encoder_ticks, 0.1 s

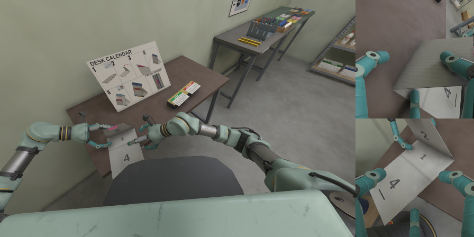R joints 44 18 -70 114 -143 62 -60, 373 156 62, 6 82 -57, 58 -50 -65, 94, tips 0 -59 147, 45 26 146, -46 27 147. L joints 4 56 -4 96 -97 82 -106, 435 326 44, 30 -76 -57, -2 -60 80, 92, tips 0 54 147, 47 -27 147, -46 -26 147. Torso joints 378. Base. Camera 97 -5 584, 60 -4 -80, -7 -100 0
2546,2252,1252,3344,426,2748,1370,94,0,-59,147,45,26,146,-46,27,147,2088,2683,2004,3146,944,2977,839,92,0,54,147,47,-27,147,-46,-26,147,378,0,0,2048

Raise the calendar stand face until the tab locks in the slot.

2524,2276,1241,3393,398,2710,1343,83,0,-51,147,41,23,146,-42,25,147,2084,2679,2004,3142,939,2969,828,103,0,55,147,47,-27,147,-49,-48,145,377,0,0,2048
